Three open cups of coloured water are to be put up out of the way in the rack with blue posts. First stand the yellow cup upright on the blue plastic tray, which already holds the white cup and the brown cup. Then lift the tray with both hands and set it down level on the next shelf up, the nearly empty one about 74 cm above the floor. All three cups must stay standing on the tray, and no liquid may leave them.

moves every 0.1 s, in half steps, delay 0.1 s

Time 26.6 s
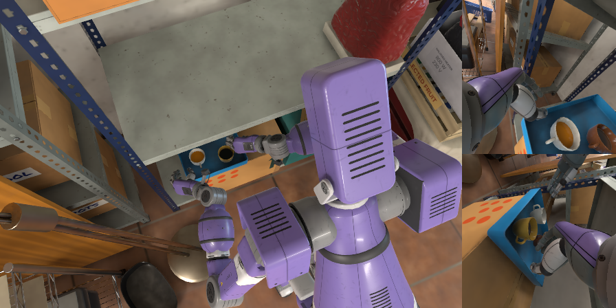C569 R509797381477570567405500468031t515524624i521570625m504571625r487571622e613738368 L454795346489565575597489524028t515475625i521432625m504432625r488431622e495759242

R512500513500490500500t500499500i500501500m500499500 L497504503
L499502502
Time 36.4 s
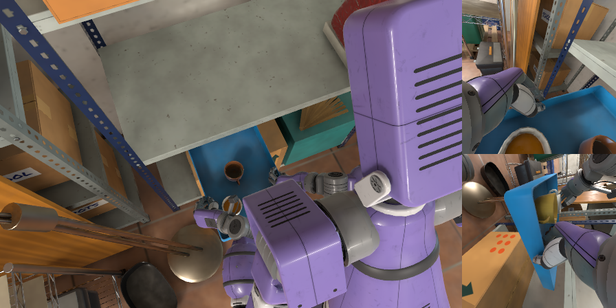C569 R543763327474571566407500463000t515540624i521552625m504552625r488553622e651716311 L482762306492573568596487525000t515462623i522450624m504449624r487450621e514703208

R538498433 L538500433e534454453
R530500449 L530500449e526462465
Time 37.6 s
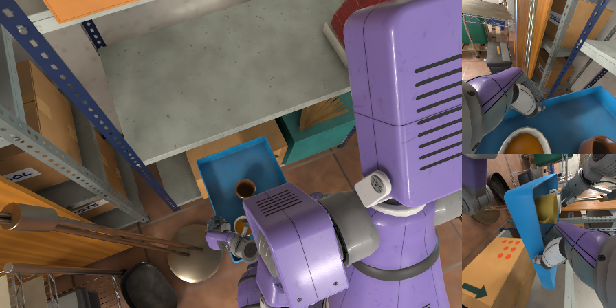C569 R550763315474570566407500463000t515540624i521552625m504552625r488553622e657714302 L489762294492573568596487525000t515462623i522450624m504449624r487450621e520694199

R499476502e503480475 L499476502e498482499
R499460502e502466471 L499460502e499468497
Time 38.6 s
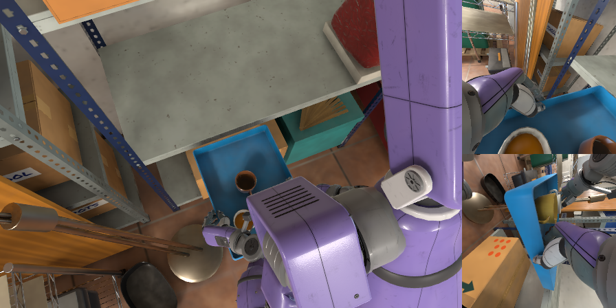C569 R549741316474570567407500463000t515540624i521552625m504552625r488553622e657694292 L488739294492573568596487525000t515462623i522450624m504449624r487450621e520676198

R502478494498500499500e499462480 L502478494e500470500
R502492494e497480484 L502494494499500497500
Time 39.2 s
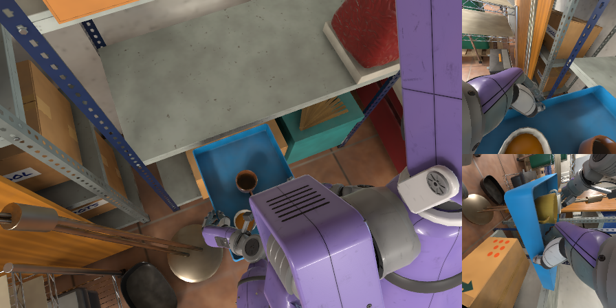C569 R550738315474571566407500463000t515540624i521552625m504552625r488553622e657690289 L489737293492573568596487525000t515462623i522450624m504449624r487450621e519673198

R500492500 L500492500
R500480500 L501480498
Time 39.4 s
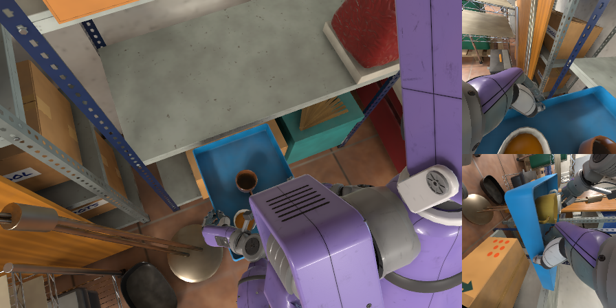C569 R550738315474571566407500463000t515540624i521552625m504552625r488553622e657689290 L489736294492573567596487526000t515462623i522450624m504449624r487450621e520673198

R499468502t504532483m501490494 L499468502
R497458509 L497456509
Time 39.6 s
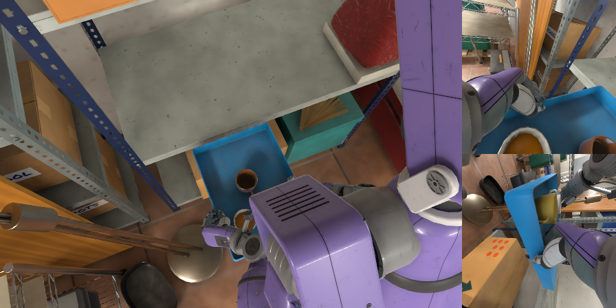C569 R550735315474570566407500463000t516540624i521552625m505552625r488553622e657689290 L489733294492573567596487526000t515462623i522450624m504449624r487450621e519672197

R492458521 L492458523e480504508
R484470537 L486470538e475520523
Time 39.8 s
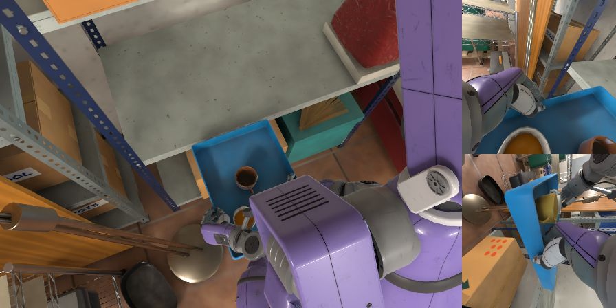C569 R549730317474571566407500463000t516540624i521552625m506552625r488553622e657689293 L488729296492573567596487526000t515462623i522450624m504449624r487450621e518672197

R477482556 L477482556e472538541
R470490574 L470490574e471552560
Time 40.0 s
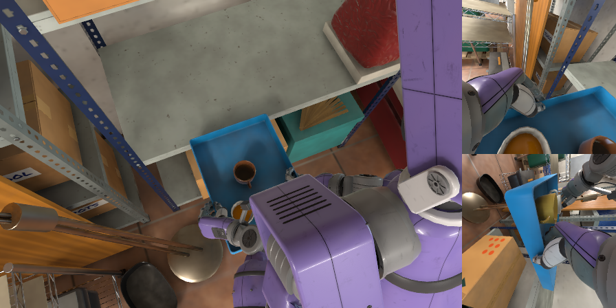C569 R547729323474570566407500463000t516540624i521552625m506552625r488553622e655690298 L486727301492573567596487525000t515462623i522450624m504449624r487450621e515676201

R465496587 L466496586e470558576
R462498597 L463496595e468556586
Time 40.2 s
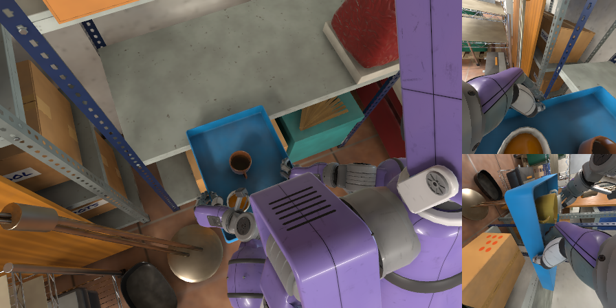C569 R543728332474570566407500463000t516540624i521552625m506552625r488553622e651691305 L482727310492573568596487526000t515462623i522450624m504449624r487450621e512682209

R462498597 L463498595e470550591
R463496595 L463496595e474540593
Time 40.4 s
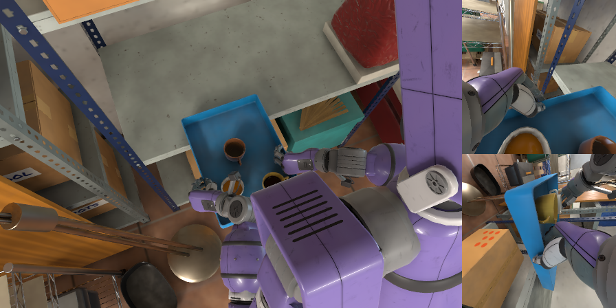C569 R539728342474570566407500463000t516540624i521552625m506552625r488553622e647691314 L478727320492573567596487526000t515462623i522450624m504449624r487450621e509687219

R462498597 L463496595e475534595
R462496597 L460496596e477528598
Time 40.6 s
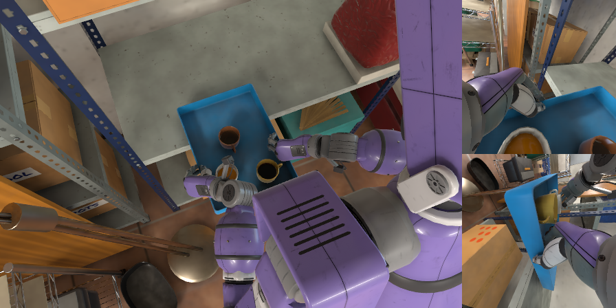C569 R535728352474570566407500463000t516540624i521552625m506552625r488553622e642689321 L474727331492573567596487526000t515462623i522450624m504449624r487450621e506691230

R463498595 L462498597e477522596
R463496595 L463496595e480514595
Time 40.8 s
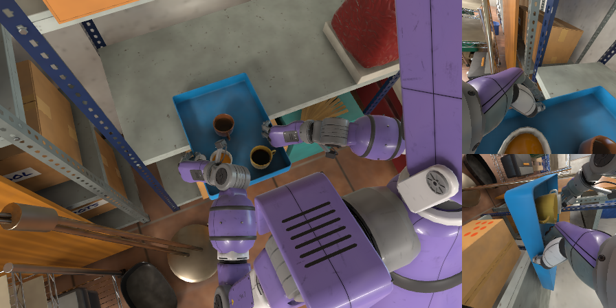C569 R531728363474571566407500463000t516540624i521552625m506552625r488553622e638687329 L470727341492573567596487525000t515462623i522450624m504449624r487450621e504694240

R462496597 L463496593e482506596
R463496595 L462496592e484500594
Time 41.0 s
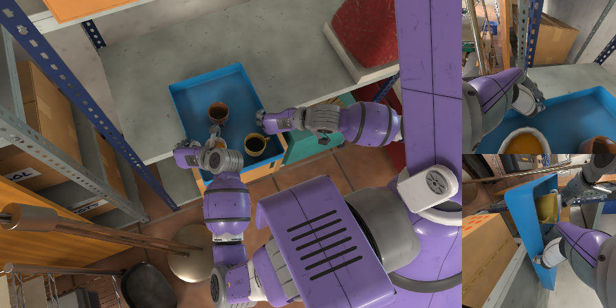C569 R527728373474570566407501463000t516540624i521552625m506552625r488553622e633684335 L466727351492574567596487525000t515462623i522450624m504449624r487450621e502694251

R463496595 L460496596e487494598
R465498596 L463498595e487486598
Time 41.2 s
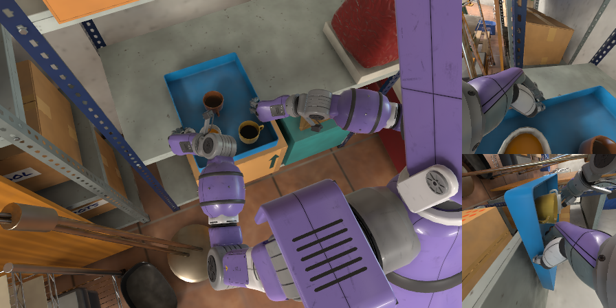C569 R522728383474571566407500463000t516540624i521552625m506552625r488553622e627680342 L462727362492574567596487525000t515462623i522450624m504449624r487450621e500694261

R465498594 L463496593e488480596
R465498589 L463496589e491474593
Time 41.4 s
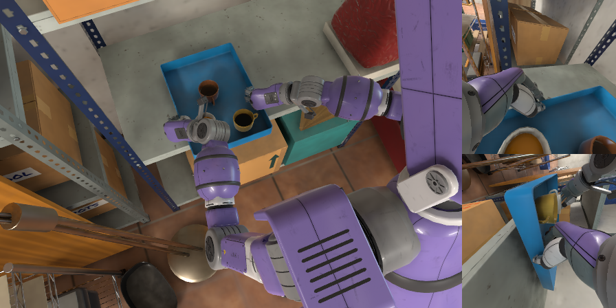C569 R518728393474570566407500463000t516540624i521552625m506552625r488553622e620675347 L458727372492573567596487525000t515462623i522450624m504449624r487450621e499692272

R468502582 L468500582e495472588
R474506565 L474506565e498472570
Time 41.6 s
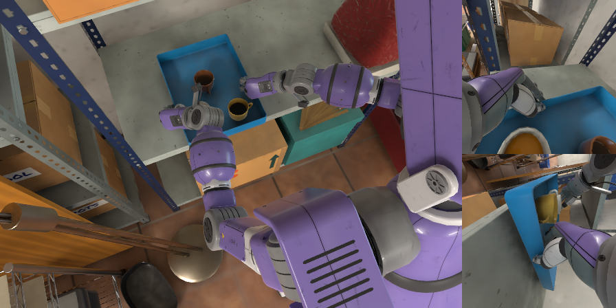C569 R515729403474570566407500463000t516540624i521552625m506552625r488553622e613669352 L454727381492573567596487525000t515462623i522450624m504449624r487450621e498689281

R482512549 L483512545
R489516530 L488518527
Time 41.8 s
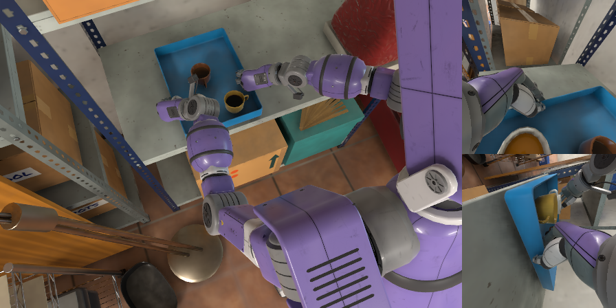C569 R512730408474570566407500463000t516540624i521552625m506552625r488553622e607665354 L452728387492573567596487525000t515462623i522450624m504449624r487450621e498686288

R496522516 L495522513
R500522506 L499520504
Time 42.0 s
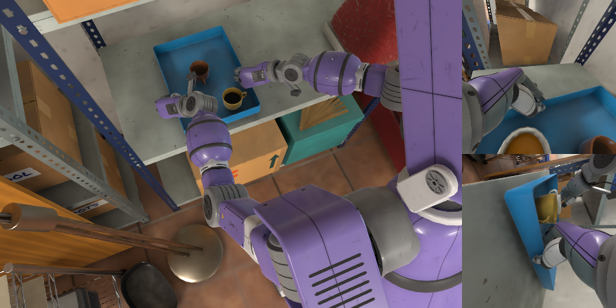C569 R512732410474570566407500463000t516540624i521552625m506552625r488553622e603666354 L451731389492574567596487525000t515462623i522450624m504449624r487450621e499685290

R501514503 L500512500t505468484r502510495
R501508498
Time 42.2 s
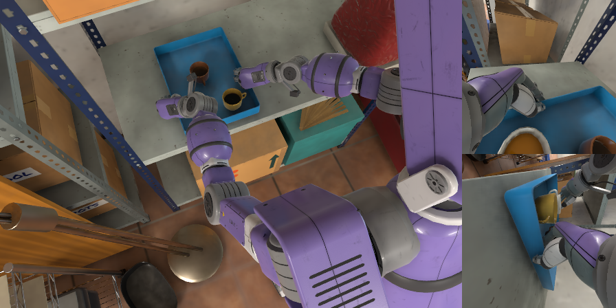C569 R512734410474570566407500463000t516540624i521552625m506553625r488553622e602667352 L451732389492573567596487525000t515462623i522450624m504449624r487450621e499685291

R500502500500502500500
L501500498r503511494
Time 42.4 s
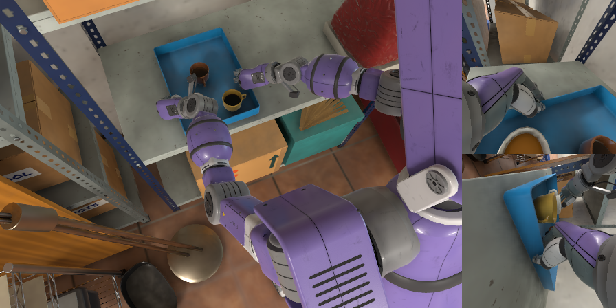C569 R512734410474570566407500463000t516540624i521552625m506552625r488553622e602667352 L451733389492573568596487525000t515462623i522450624m504449624r486450621e499685291

hold
hold
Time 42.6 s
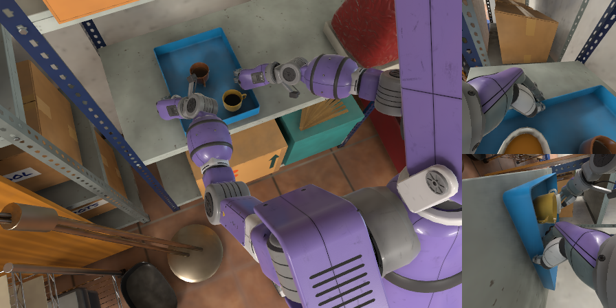C569 R512734410474570566407501463000t516540624i521552625m506552625r488553622e601667352 L451733389492573568596487525000t515462623i522450624m504449624r486451621e499685291

hold
hold
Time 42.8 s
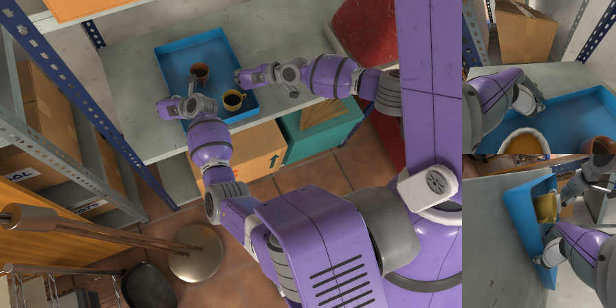C569 R512734410474570566407501463000t516540624i521552625m506552625r488553622e601667352 L451733389492573568596487525000t515462623i522450624m504449624r486451621e499685291

hold
hold
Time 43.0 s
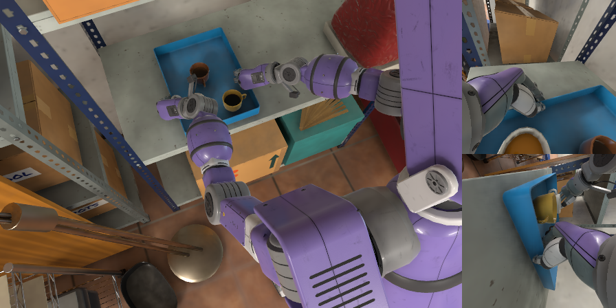C569 R512734410474570566407501463000t516540624i521552625m506553625r488553622e601667352 L451733389492573568596487525000t515462623i522450624m504449624r486451621e499685291

hold
R502500501t502519492i499490496m499494497r500498499 L500498500500500500500t502481493i498509496m500504498r502507497
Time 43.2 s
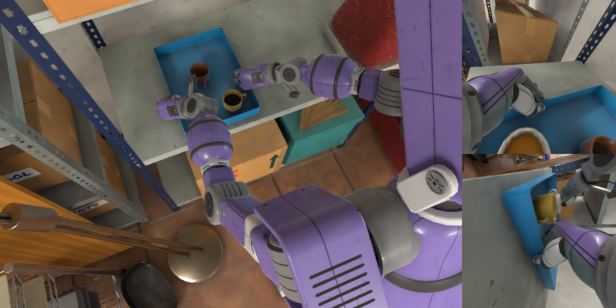C569 R512734410474570566407501463000t516540624i521552625m506553625r488553622e601667352 L451733389492573568596487525000t515462623i522450624m504449624r486451621e499685291

Rt500502500i500499500m500499500r500499500 Lt500498500i500501500m500501500r500501500
Rt500499500i500501500m500501500r500501500 Lt500501500i500499500m500499500r500499500
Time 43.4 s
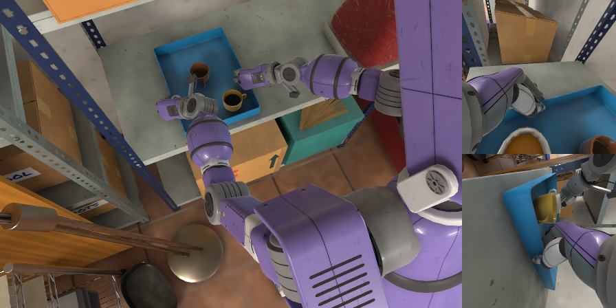C569 R512734410474570566407500463000t516540624i521553625m506553625r487553622e601667352 L451733389492573568596488525000t515464624i521450624m504449625r486450622e499685291

Rt500499500i500501500m501501500r500502500 Lt500501500i501498500m500498500r500498500
Rt500499499i500502499m501502499r500503500 Lt501501499i500498499m500497499r500497500
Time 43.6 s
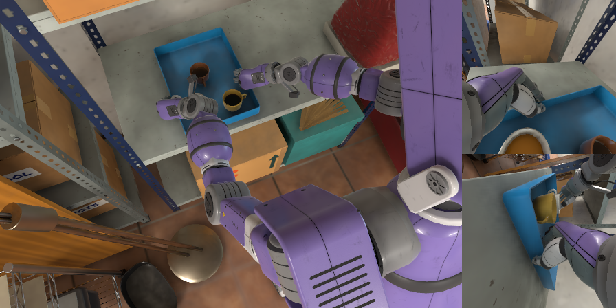C569 R512734410474570566407500463001t516538624i521554625m506554625r487554622e601667352 L451733389492573568596488525002t514465624i522449624m504448625r486449622e499685291

Rt500498499i500502499m500502499r500503500 Lt501501499i500497500m500497500r500497500
Rt500492500i500509500m500509500r500508500 Lt501507500i500490501m500489501r500492499
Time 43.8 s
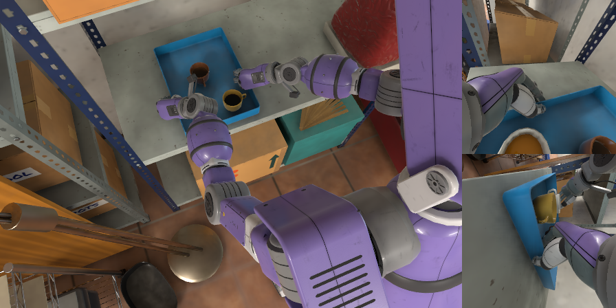C569 R512734410474570566407500463003t516538624i521555625m507555625r487556622e602667352 L451733389492573568596487525004t515466624i522447624m504446624r486447622e499685291

Rt499489500i500512500m499512500r501508499 Lt500511500i500487501m500487501r500488500
Rt499491501i500510501m498510501r500509499 Lt500508501i499489501r501490500
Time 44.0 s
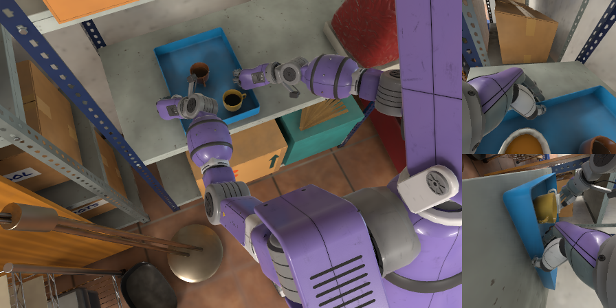C569 R512734410474570566407500464016t516532624i521562625m506562625r488561622e602667352 L451733389492573568596487525017t515471624i522440625m504439625r486441621e499685291

Rr500507500 Lt500503500i499493500m500494500r501491500
Lr501495500
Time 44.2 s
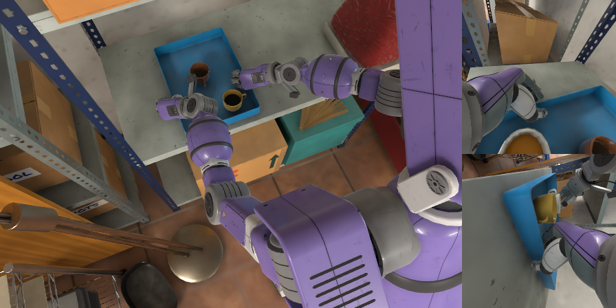C569 R512734410474571566407500463025t515527624i521567625m505567625r488566621e602667352 L451733389492573568596487525026t515475624i521434625m504434625r487435621e499685291

Lt500499500
R501492498 L501494498
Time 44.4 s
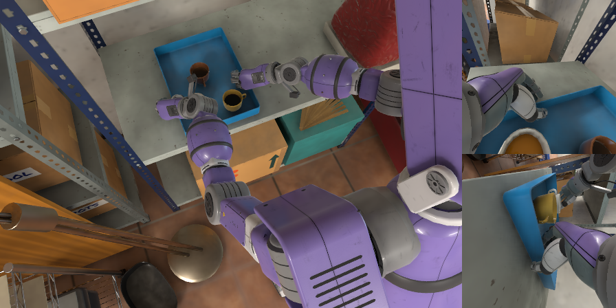C569 R512734410474571566407500463026t515527625i521567626m504567626r488568622e602667352 L451733389492573568596487525027t515474624i521433625m504433625r487433621e499685291

R501478496 L502480494
R503460491 L504460489
